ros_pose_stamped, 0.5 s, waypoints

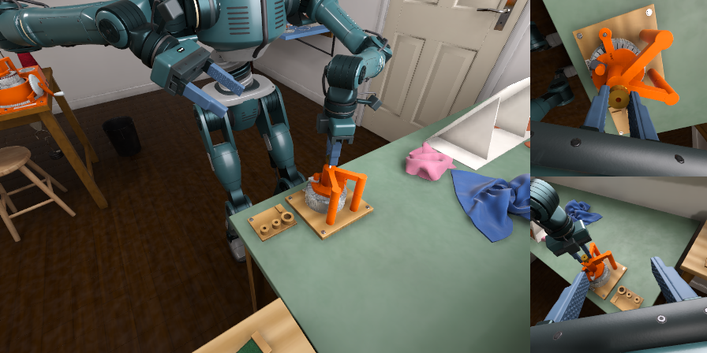R 428 -244 368, 61 57 -55, 68 -73 0, 80. L 478 -9 169, 1 -1 -100, 86 -51 1, 24. Base. Camera 852 -420 570, -66 38 -65, 52 85 -3
right_pose: {position: {x: 0.4279, y: -0.2440, z: 0.3675}, orientation: {x: -0.819, y: -0.322, z: -0.441, w: 0.176}}
right_gripper: {position: 0.0796}
left_pose: {position: {x: 0.4783, y: -0.0091, z: 0.1694}, orientation: {x: 0.868, y: 0.497, z: 0.001, w: 0.004}}
left_gripper: {position: 0.0244}
base: {forward: 0.0000, left: 0.0000, turn_left: 0.000}

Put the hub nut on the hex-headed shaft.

right_pose: {position: {x: 0.4278, y: -0.2440, z: 0.3675}, orientation: {x: -0.819, y: -0.322, z: -0.441, w: 0.176}}
left_pose: {position: {x: 0.4773, y: -0.0090, z: 0.1629}, orientation: {x: 0.868, y: 0.497, z: 0.001, w: -0.001}}
left_gripper: {position: 0.0000}
base: {forward: 0.0002, left: 0.0000, turn_left: 0.000}
